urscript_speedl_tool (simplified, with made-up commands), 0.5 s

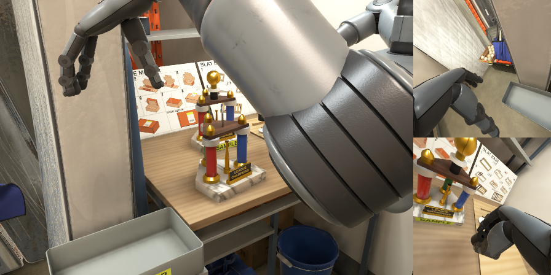R 189 354 1083, 1 100 3, 1 -3 100, 21, tips 17 27 123, 25 65 124, 6 64 124, -13 42 57. L -138 101 478, 1 100 1, 100 -1 1, 96, tips 17 13 122, 29 -106 123, 6 -107 125, -18 -107 121. Base. Camera 509, -1 38 93, 100 3 0

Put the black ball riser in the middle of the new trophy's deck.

right: speedl(in_tool([0.157, -0.193, -0.135, 0.00, 0.02, -0.30]), a=5)
right: rq_move(238)
right: set_thumb([0.002, 0.000, -0.001])
right: set_index([0.000, -0.002, 0.000])
right: set_middle([0.000, -0.002, -0.002])
right: set_ring([0.000, 0.002, -0.002])
left: speedl(in_tool([0.000, 0.000, 0.000, 0.00, 0.00, 0.00]), a=5)
left: rq_move(0)
left: set_thumb([0.000, 0.000, 0.000])
left: set_index([0.000, 0.000, 0.000])
left: set_middle([0.000, 0.000, 0.000])
left: set_ring([0.000, 0.000, 0.000])
set_base([0.000, 0.000, 0.000])
